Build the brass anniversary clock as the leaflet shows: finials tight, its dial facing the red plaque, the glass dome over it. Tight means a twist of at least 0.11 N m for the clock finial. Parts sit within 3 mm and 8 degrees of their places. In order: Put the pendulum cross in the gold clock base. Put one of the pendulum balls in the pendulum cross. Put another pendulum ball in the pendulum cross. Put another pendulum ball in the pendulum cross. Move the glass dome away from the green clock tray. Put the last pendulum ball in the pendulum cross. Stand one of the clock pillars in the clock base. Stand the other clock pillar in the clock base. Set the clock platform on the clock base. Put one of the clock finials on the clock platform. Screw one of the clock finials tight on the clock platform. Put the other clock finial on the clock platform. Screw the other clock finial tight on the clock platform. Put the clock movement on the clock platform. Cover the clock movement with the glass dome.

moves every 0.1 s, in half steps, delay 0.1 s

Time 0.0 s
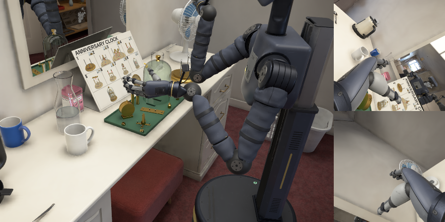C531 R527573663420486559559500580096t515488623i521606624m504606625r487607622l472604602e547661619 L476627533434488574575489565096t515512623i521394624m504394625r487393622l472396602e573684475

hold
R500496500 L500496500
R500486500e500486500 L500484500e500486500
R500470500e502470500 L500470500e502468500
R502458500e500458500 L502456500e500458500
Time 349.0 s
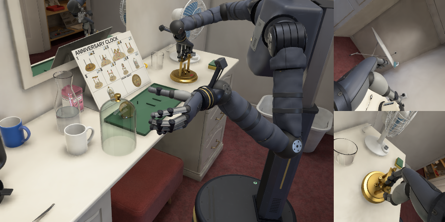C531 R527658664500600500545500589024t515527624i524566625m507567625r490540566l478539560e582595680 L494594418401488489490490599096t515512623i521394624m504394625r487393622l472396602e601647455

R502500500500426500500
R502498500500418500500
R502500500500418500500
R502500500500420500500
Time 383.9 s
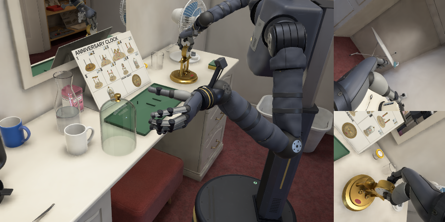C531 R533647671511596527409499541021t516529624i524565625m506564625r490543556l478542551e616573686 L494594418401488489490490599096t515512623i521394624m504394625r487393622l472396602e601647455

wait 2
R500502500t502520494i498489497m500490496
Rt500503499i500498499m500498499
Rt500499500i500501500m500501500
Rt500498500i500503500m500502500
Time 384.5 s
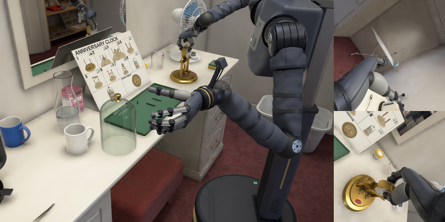C531 R533647671511596527409499541024t516527624i524566625m506565625r490543556l478542551e616573686 L494594418401488489490490599096t515512623i521394624m504394625r487393622l472396602e601647455

Rt500497500i500504500m500503500
Rt500494500i500506500m500506500r500499501l500499501
Rt500490500i500509500m500510500r500497503
Rt499493500i500507500m500508500r500498506l500499504
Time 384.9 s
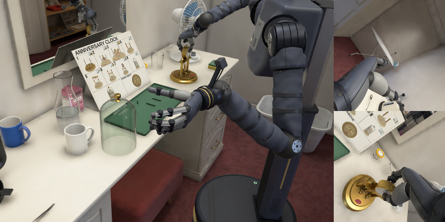C531 R533647671511596527409499541033t516523624i524571625m507570625r490542556l478541551e616573686 L494594418401488489490490599096t515512623i521394624m504394625r487393622l472396602e601647455

Rl501499504
Rr500500503l501499506
R500492500r500500502
R500474500r500500502l500499504
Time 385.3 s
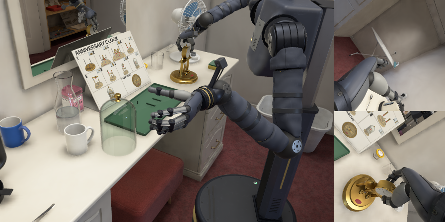C531 R533647671511596527409499541044t515517624i524576625m507576625r490540562l479539557e616573686 L494594418401488489490490599096t515512623i521394624m504394625r487393622l472396602e601647455

R498454496r500500502l500500502
R495442486r500500502
R485444467498498500500r500500502
R467456437494496503500r500500502
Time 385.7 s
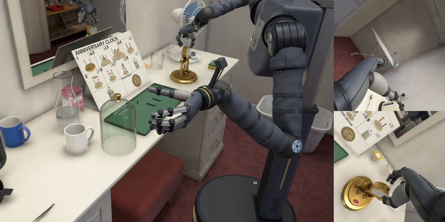C531 R531635667511596527409499541045t515517624i524576625m507577625r490540565l478539559e616573686 L494594418401488489490490599096t515512623i521394624m504394625r487393622l472396602e601647455

R457468416490494505500t500493500i500507500m500507500
R452474408486494505500t500487500i500513500m500513500
R454478406481492506500e420510497
R454478404479492508500t500493500
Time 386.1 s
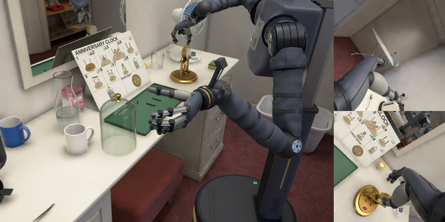C531 R521630648506598517407499537066t515507624i524587625m507587625r490540566l478539559e600576687 L494594418401488489490490599096t515512623i521394624m504394625r487393622l472396602e601647455

R456478404477490508500
R456484404475490506500
R454484406475490508500
R454486406475490508500
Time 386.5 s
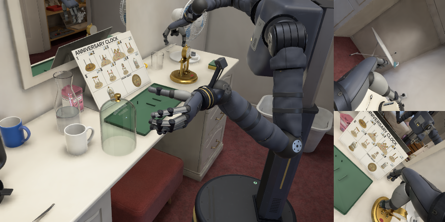C531 R512626629500600502405499531070t515504624i524589625m507589625r490540566l478539559e584579684 L494594418401488489490490599096t515512623i521394624m504394625r487393622l472396602e601647455

R456490404473488508500
R456490404471488508500e442508477
R456492404471488508500
R456494406471490508500
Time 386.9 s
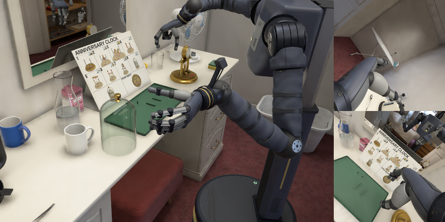C531 R502624607495598482403499523070t515504624i524589625m507589625r490540566l478539559e570581678 L494594418401488489490490599096t515512623i521394624m504394625r487393622l472396602e601647455

R456498404469490505500
R456500404469488505500
R456502404471488506500
R454502404472488504500e450528456
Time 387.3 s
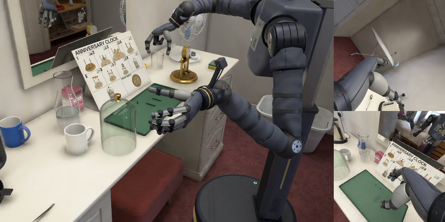C531 R492623585494592461401500514070t515504624i524589625m507589625r490540566l478539559e558587670 L494594418401488489490490599096t515512623i521394624m504394625r487393622l472396602e601647454

R454504404470488503500e452526452
R454506404472490504500
R454510406472490502500
R454510404472490502500
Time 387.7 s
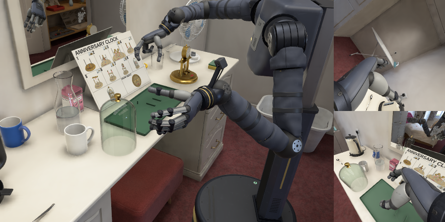C531 R482623563497582442400500506070t515504624i524589625m507589625r490540566l478539559e548594658 L494594418401488489490490599096t515512623i521394624m504394625r487393622l472396602e601647455

R454510404474490502500
R452510404476492502500e460530428
R452512406478492502500e460522424
R454514406480492500500e463520419
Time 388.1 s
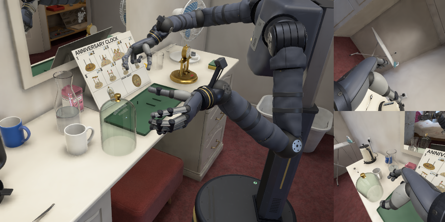C531 R472625542502569428400500498070t515504624i524589625m507589625r490540566l478539559e539600643 L494594418401488489490490599096t515512623i521394624m504394625r487393622l472396602e601647455

R454512408482494500500e469518417
R457510416484496501500e473512419
R464510429488496499500
R471508443
